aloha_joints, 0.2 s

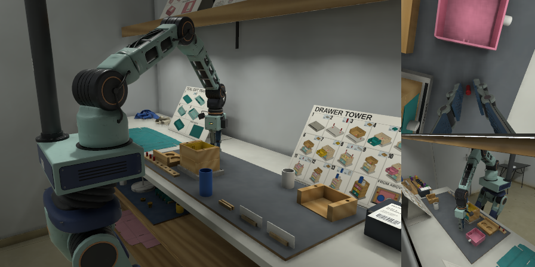R joints -20 58 5 78 -6 44 -92, 574 233 33, 0 -1 -100, 87 49 0, 24. Torso joints 403. Base. Camera -213 -849 466, 53 81 -24, 83 -55 -1
[-0.357, 1.012, 0.080, 1.360, -0.106, 0.773, -1.612, 0.17, 0.403, 0.000, 0.000, 0.000]

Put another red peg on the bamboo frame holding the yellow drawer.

[-0.355, 0.994, 0.082, 1.367, -0.106, 0.783, -1.611, 0.17, 0.404, 0.000, 0.000, 0.000]
